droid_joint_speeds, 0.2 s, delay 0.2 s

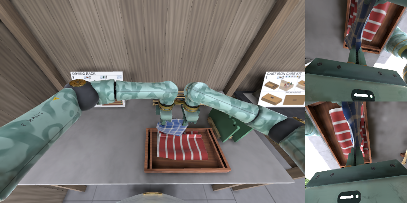R joints 64 38 -69 105 110 -120 13, 430 -170 204, -1 1 -100, 100 0 -1, 3. L joints 87 0 -99 77 116 -97 17, 434 -59 208, -1 1 -100, -100 1 1, 3. Torso joints 446. Base. Head 0 44. Camera 117 -1 666, 72 0 -69, 0 -100 0

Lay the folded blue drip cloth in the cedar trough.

[-0.03, 0.01, 0.02, -0.02, -0.02, 0.02, -0.05, 1.00, -0.01, -0.06, 0.00, -0.08, 0.01, -0.02, -0.02, 1.00, 0.000, 0.000, 0.000, 0.00, 0.00, 0.00]
